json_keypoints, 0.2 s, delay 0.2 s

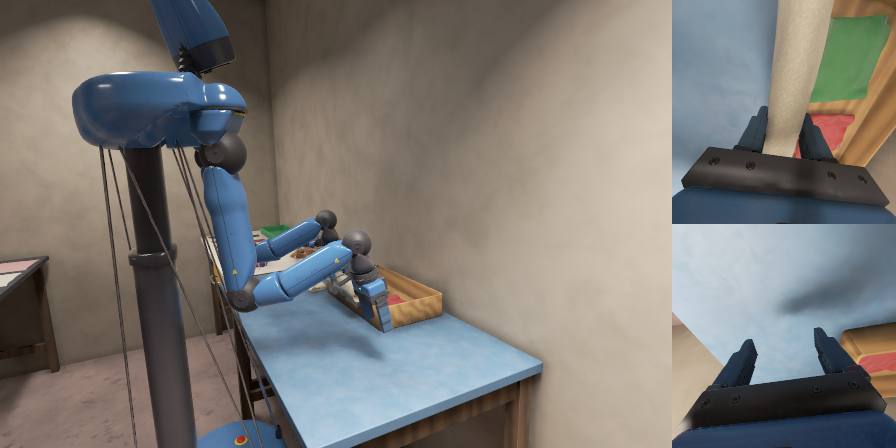R 426 -350 111, 24 0 -97, -6 100 -1, 80. L 468 14 113, 20 0 -98, 98 6 20, 43. Base. Camera -11 -1195 541, 36 92 -17, 93 -37 -4
{"right": {"points": [396.5, -350.4, 227.7, 428.5, -400.2, 111.9, 422.9, -300.0, 110.8]}, "left": {"points": [444.2, 14.3, 230.5, 499.1, 15.8, 119.2, 437.0, 12.3, 106.6]}, "base": [0.0, 0.0, 0.000]}

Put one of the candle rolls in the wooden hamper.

{"right": {"points": [396.4, -350.3, 227.8, 428.4, -400.1, 112.0, 422.8, -299.9, 110.9]}, "left": {"points": [479.9, 14.0, 230.3, 531.5, 15.4, 117.7, 471.4, 12.1, 106.7]}}
